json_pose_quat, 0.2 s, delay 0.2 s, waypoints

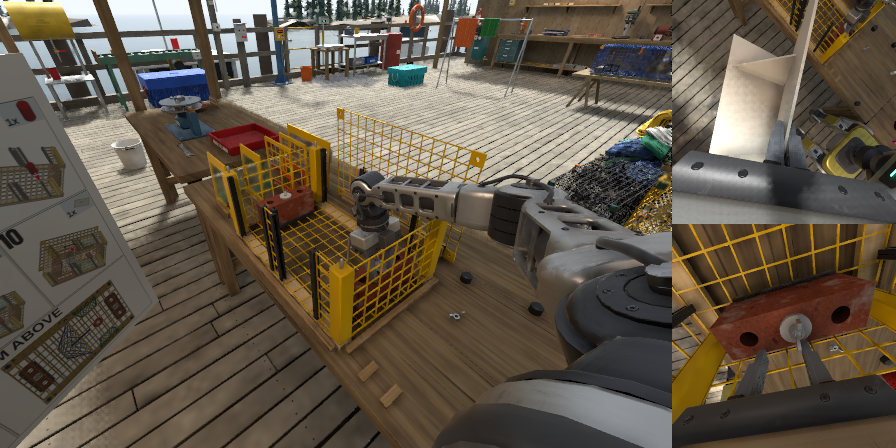R 417 -458 860, -27 -4 -96, -3 -100 4, 45. L 362 129 1300, 19 -29 -94, -83 -56 0, 3. Base. Head -40 36. Camera 108 -56 1357, 62 -52 -59, -64 -77 0
{"right": {"position": [0.417, -0.458, 0.860], "rotation": [0.020, 0.991, -0.016, -0.134], "gripper": 0.045}, "left": {"position": [0.362, 0.129, 1.300], "rotation": [0.083, 0.869, -0.463, 0.151], "gripper": 0.003}, "base": [0.000, 0.000, 0.000], "head": [-0.698, 0.628]}

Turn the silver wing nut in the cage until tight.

{"right": {"position": [0.418, -0.457, 0.864], "rotation": [0.016, 0.991, -0.013, -0.133], "gripper": 0.044}, "left": {"position": [0.361, 0.127, 1.302], "rotation": [0.083, 0.871, -0.460, 0.153], "gripper": 0.000}, "base": [0.000, 0.000, -0.001], "head": [-0.690, 0.625]}
